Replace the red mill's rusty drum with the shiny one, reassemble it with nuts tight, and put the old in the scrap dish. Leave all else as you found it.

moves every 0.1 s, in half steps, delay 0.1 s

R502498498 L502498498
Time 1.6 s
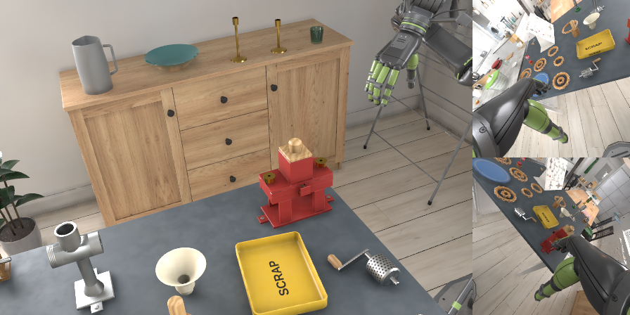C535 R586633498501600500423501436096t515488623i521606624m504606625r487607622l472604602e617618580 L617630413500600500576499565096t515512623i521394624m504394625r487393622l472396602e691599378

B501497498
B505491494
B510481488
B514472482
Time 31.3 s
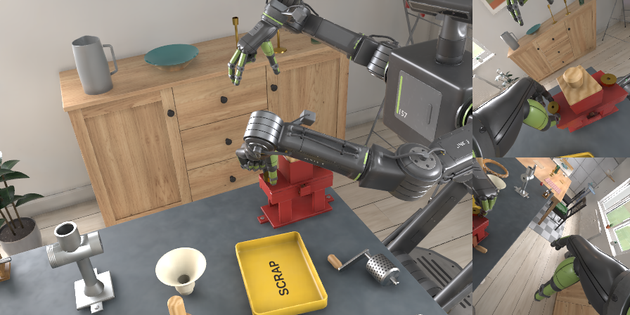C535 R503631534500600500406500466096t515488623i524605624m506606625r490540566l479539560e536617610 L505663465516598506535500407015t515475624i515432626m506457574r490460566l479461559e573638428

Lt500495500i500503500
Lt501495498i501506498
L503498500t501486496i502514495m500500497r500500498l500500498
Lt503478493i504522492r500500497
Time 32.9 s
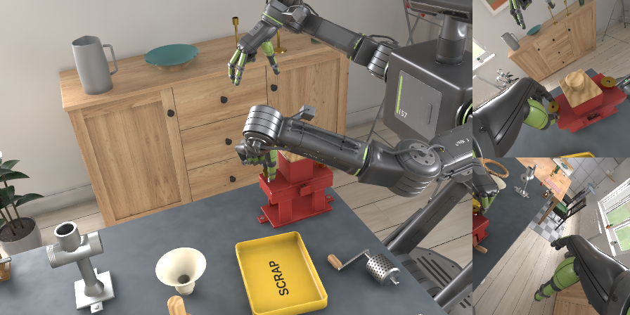C535 R503631534500600500406500466096t515488623i524605624m506606625r490540566l479539560e536617610 L505660465516598506535500406010t515470624i517436626m506456564r490459558l478459552e572636429

L524474428t503485495i501517494m500499499
L537494415t503485496i502516495r499498499
L553514417t502486496i502515495
L567532435i502514496e560534428
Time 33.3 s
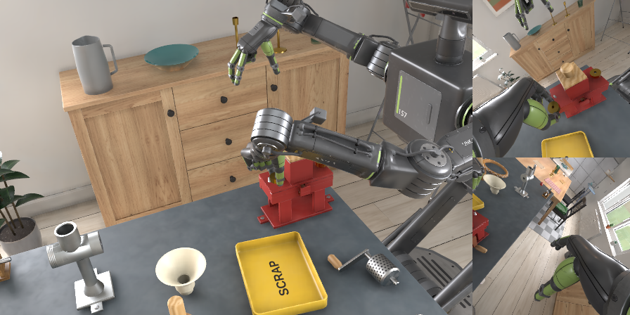C535 R503631534500600500406500466096t515488623i524605624m506606625r490540566l479539560e536617610 L509656451516598506536500407011t516471624i515436625m506455563r490458556l478458551e576635423

L576548462t501486496e571544426
L580558488i502513496e576550432
L576566500
L565574504t501487496
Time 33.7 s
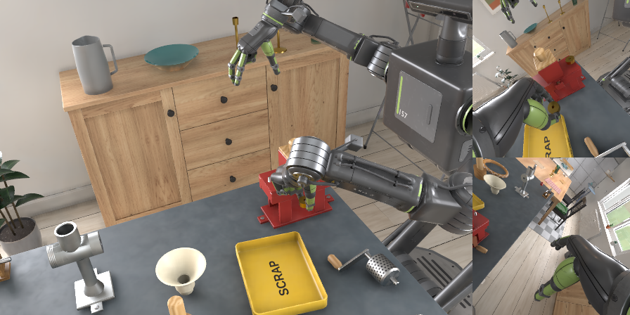C535 R503631534500600500406501466096t515488623i524605624m506606625r490540566l479539560e536617610 L523664441516599506535500407011t516472624i515436625m506455563r490457556l478458551e592644407

L546582505
L530582503
L516568502
L504550501
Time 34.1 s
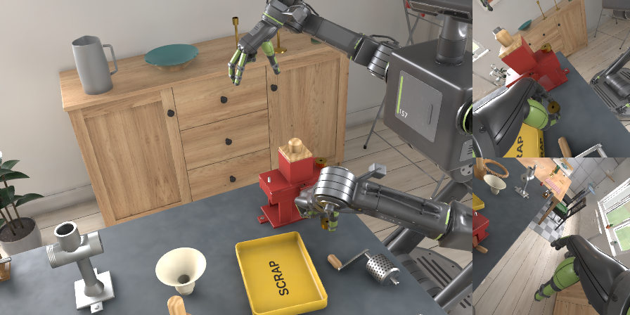C535 R503631534500600500406500466096t515488623i524605624m506606625r490540566l479539560e536617610 L536684442516598506535500406011t516472624i515436625m506455563r490457556l478458551e604655401

L500526503
hold
L502496501
hold
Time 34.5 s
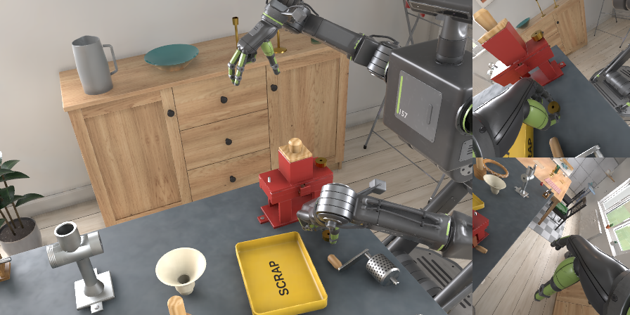C535 R503631534500600500406501466096t515488623i524605624m506606625r490540566l479539560e536617610 L536691442517598506535500406011t516472624i515436625m506455563r490457556l478458551e605658401

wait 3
L500496503t500487497
hold
L502498501
hold
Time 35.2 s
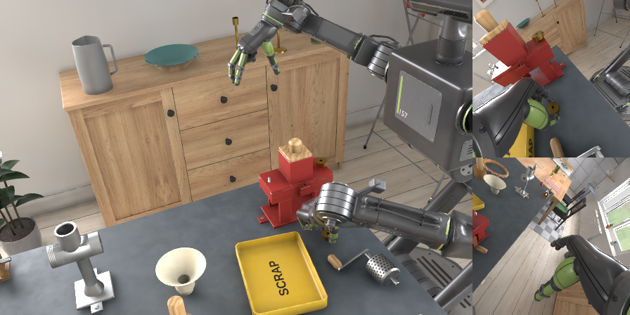C535 R503631534500600500406500466096t515488623i524605624m506606625r490540566l479539560e536617610 L536691442517598506535500406011t515472624i515436625m506455563r490457556l478458551e605658401

hold
L502500501
L502502501
L502504501
L502504501e501494498
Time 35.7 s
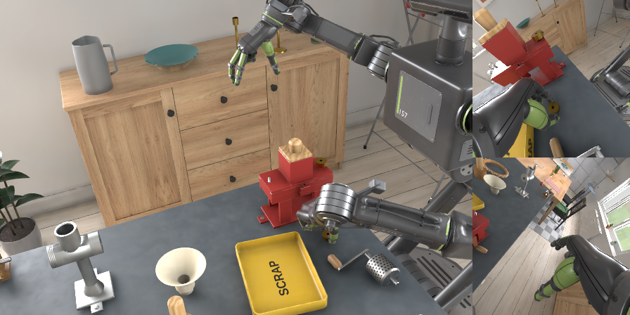C535 R503631534500600500406500466096t515488623i524605624m506606625r490540566l479539560e536617610 L536692442517598506535500406011t515472624i515436625m506455563r490457556l478458551e605658401

L502504501
L502504501
L503506500
L502498501
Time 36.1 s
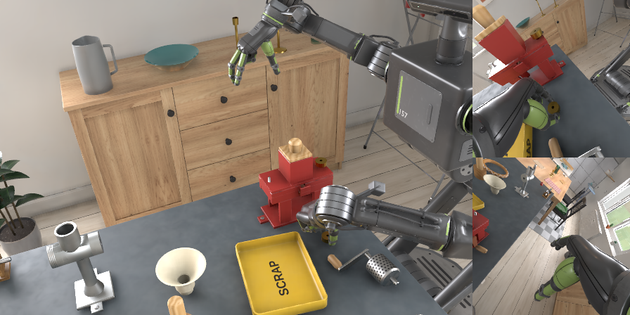C535 R503631534500600500406500466096t515488623i524605624m506606625r490540566l479539560e536617610 L536693442517598506535500406011t515472624i515436625m506455563r490457556l478458551e605657401

hold
hold
L503498500
hold
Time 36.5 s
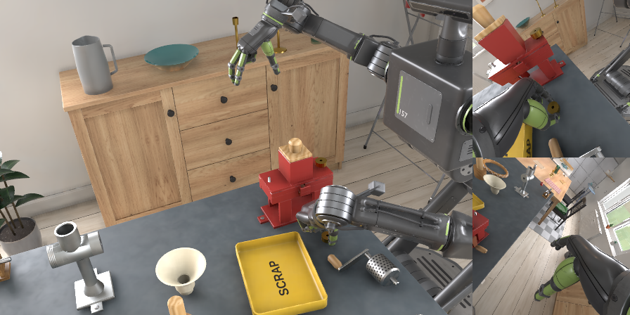C535 R503631534500600500406500466096t515488623i524605624m506606625r490540566l479539560e536617610 L536693442517598506535500406011t515472624i515436625m506455563r490457556l478458551e605657401

hold
Lt502488497i502511497
Lt501494499i501505499
Lt500501500i500499500
Lt500503500i500498500
Lt500505500i500496500
Lt500507500i500493500m500501504r500501502l500501501
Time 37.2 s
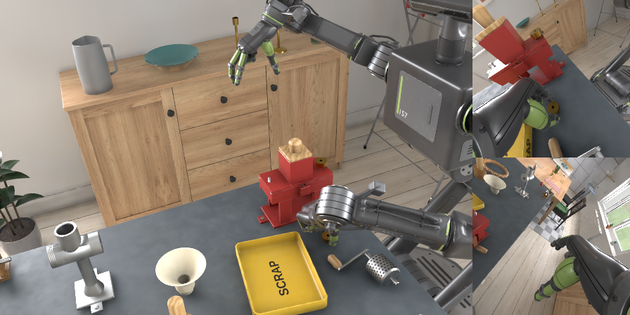C535 R503631534500600500406500466096t515488623i524605624m506606625r490540566l479539560e536617610 L536693442517598506535500406015t515474624i515434625m506455563r490457556l478458551e606657401

Lt500505500m500502507r500502506l501502505
Lt500502500m500501508r500501504l500501503
Lm500500506r501503504l501501506
Lm500500505r501502504
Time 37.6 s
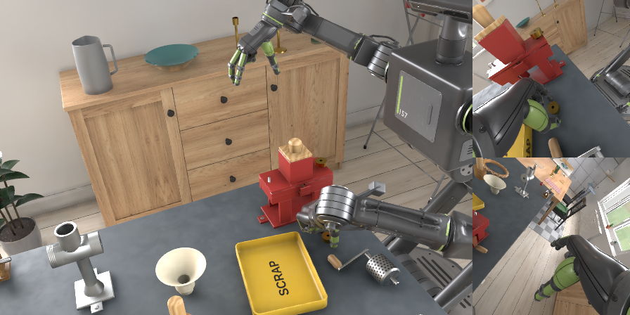C535 R503631534500600500406500466096t515488623i524605624m506606625r490540566l479539560e536617610 L536693442517598506535500406022t515479624i515427626m506457570r490459560l478460555e606657401

L502496501l501501504
L502482501r500500502
L502462501r499500502
L506440502
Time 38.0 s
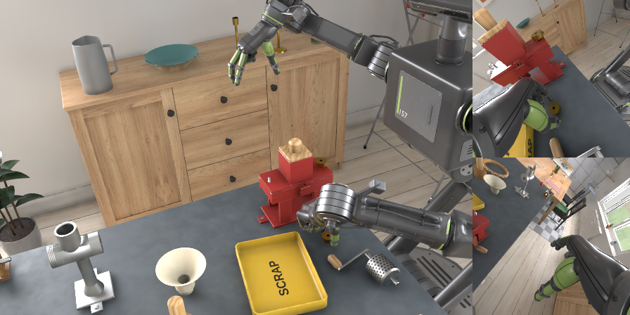C535 R503631534500600500406500466096t515488623i524605624m506606625r490540566l479539560e536617610 L536690442517598506535500406022t515479624i515427626m507457574r491461564l479461559e605657401

L509420504r500499501
L514420508496500509500r500499501
L520436513491500521500
L525448514489500527500
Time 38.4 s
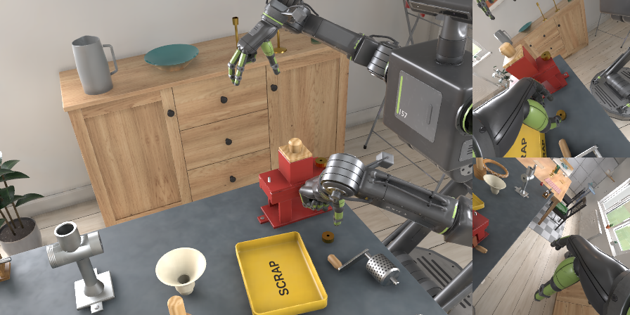C535 R503631534500600500406501466096t515488623i524605624m506606625r490540566l479539560e536617610 L538675443511599504535500406022t515479624i515427626m507457574r490460566l479461559e605651400

L526454515490500530500e538480483
L527458518489500532500e546480482
L528460519489500532500
L527462521487500533500
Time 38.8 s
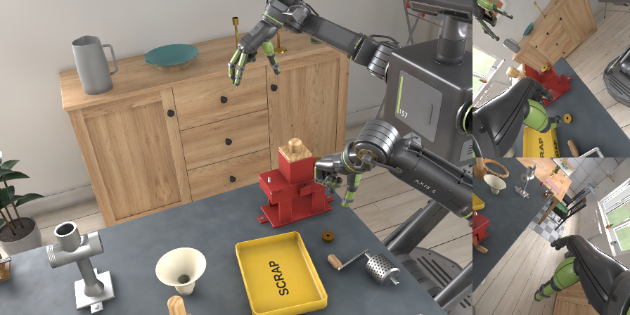C535 R503630534500600500406500466096t515488623i524605624m506606625r490540566l479539560e536617610 L542665446488599495535500406022t515479624i515427626m507457574r490460566l479461559e614647396

L523468523489500532500
L519472525489500532500
L515476529489500532500
L505478546492500524500
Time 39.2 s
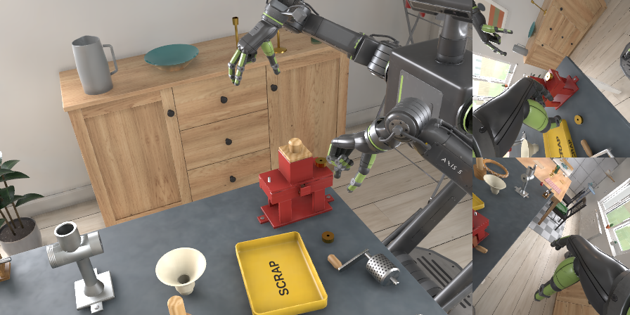C535 R503631534500600500406500466096t515488623i524605624m506606625r490540566l479539560e536617610 L546658451464592486535500406022t515479624i515427626m507457574r490460566l479461559e622645394

L492480570496500512500
L479488584499500504500
L469500587
L470506575e430486530
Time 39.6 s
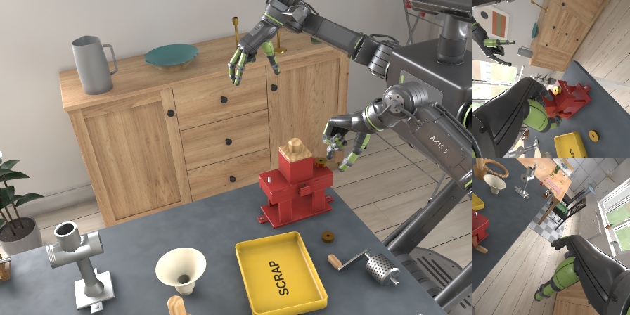C535 R503631534500600501406500466096t515488623i524605624m506606625r490540566l479539560e535617610 L542655466456588483536500407022t515479624i515427626m507457574r490460566l479461559e613643396

L476506557
L487502533
L498498513
L502498501
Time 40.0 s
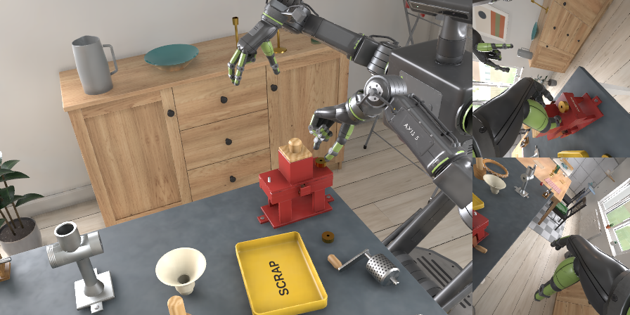C535 R503631534500600500406501466096t515488623i524605624m506606625r490540566l479539560e536617610 L538656477457588483536500407022t515479624i515427626m507457574r490460566l479461559e601641402

hold
hold
hold
L514514505t500499500i500501500
L524530511t500494499i500506499r500500499
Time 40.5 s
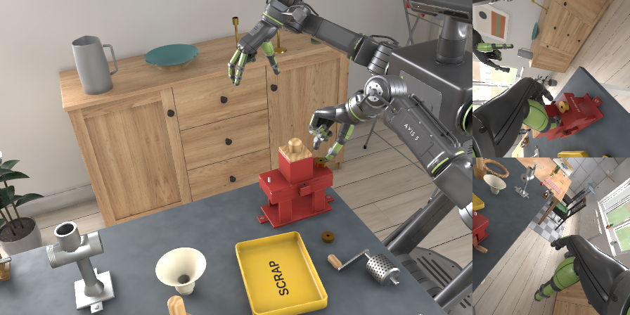C535 R503631534500600500406500466096t515488623i524605624m506606625r490540566l479539560e536617610 L537656477456588483536500407022t515479624i515427626m507457574r490460566l479461559e600641402

L523532510t500495500i500505500r500500501
L516526505t500496499i500504499r500500499
L512516491t500499500i500501500r500500501
L509504479t500497499i500504499r500500499
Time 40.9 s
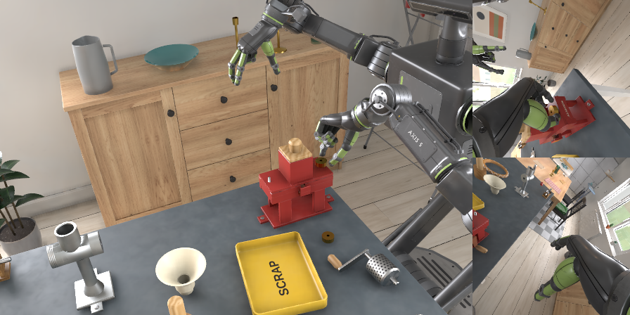C535 R503631534500600500406500466096t515488623i524605624m506606625r490540566l479539560e536617610 L542663479456588483536500407015t515474624i515432625m507457574r490460566l479461559e602644401

L491498483t500502501i500498501r500500501
L470498490t500497500i500503500r500500499
L461498475t501493498i501508498m500500497r500500497l500500498
L462498464t501488497i501514496l501500497
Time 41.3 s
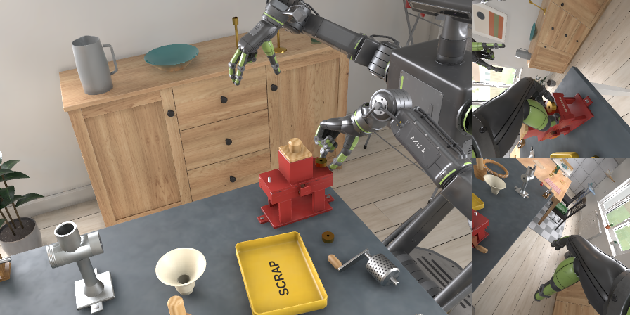C535 R504630534500600500406500466096t515488623i524605624m506606625r490540566l479539560e536617610 L540663476456589484535500406016t515474624i516430626m507457574r490460566l479461559e604645400

L468498496m500500497r500500497
L480498540t500495499m500500497r500500497l501499497
L507498543t499510503i499494502m500500502r500500502l500500502
L533498525t500511503m500499503r500499504l500500502
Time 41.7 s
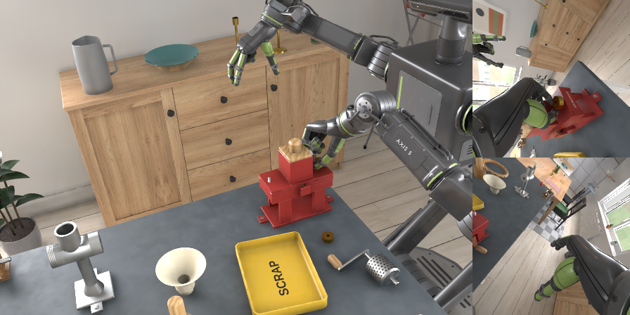C535 R503631533500600501406501466096t515488623i524605624m506606625r490540566l479539560e535617609 L532664476457589483536500407000t515465622i517442622m507457570r490460562l479461556e599645403

L544496531t504508502m500499504l500501503
L541496539r500500502l500500502
L536498502t508494500
L525498457t505490499e559502469
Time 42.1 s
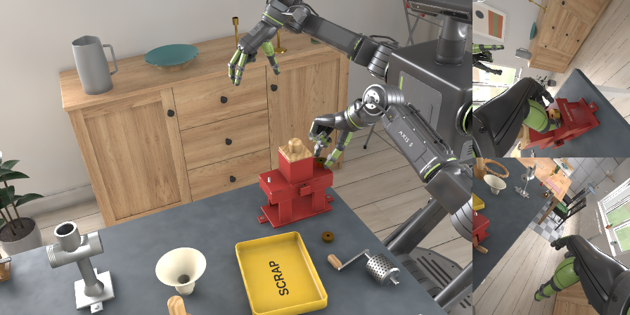C535 R503630533500600501406500466096t515488623i524605624m506606625r490540566l479539560e536617610 L539664482456588483536500407025t513485626i515432625m507456573r490460566l479461559e597644404

L498498456t501494499
L473498477t499497499
L462498474t498499500
L462498464
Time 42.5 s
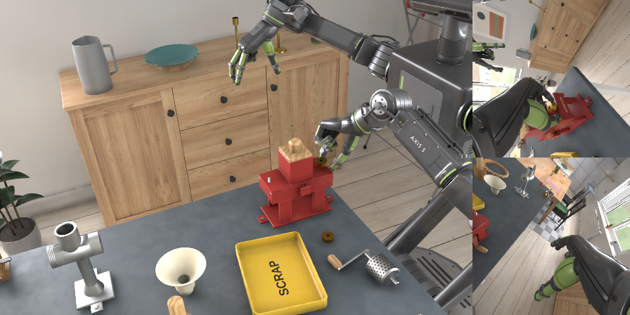C535 R504630534500600500406500466096t515488623i524605624m506606625r490540566l479539560e536617610 L540663476456588484535500406017t517475624i516429626m507456574r490460566l479461560e604645400

L468500499t499500500i500507499
L479500544i500508499
L508496546i500503500
L533496525i499500500
